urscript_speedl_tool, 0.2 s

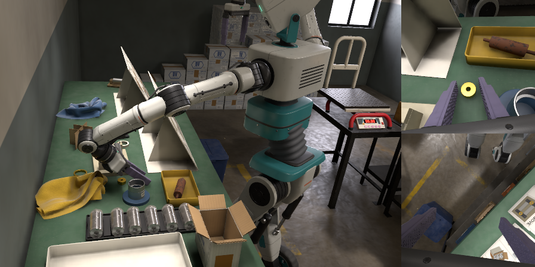R 186 372 1817, 0 100 0, -69 0 -73, 128. L -135 750 1176, 65 68 35, 47 0 -88, 43. Base. Camera 769, 4 43 90, 100 -9 0

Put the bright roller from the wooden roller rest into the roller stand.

speedl(in_tool([0.000, 0.000, 0.000, 0.00, 0.00, 0.00]), a=5) # right
rq_move(0) # right
speedl(in_tool([0.059, -0.007, -0.064, 0.00, -0.14, 0.00]), a=5) # left
rq_move(156) # left
set_base([0.000, 0.000, 0.00])
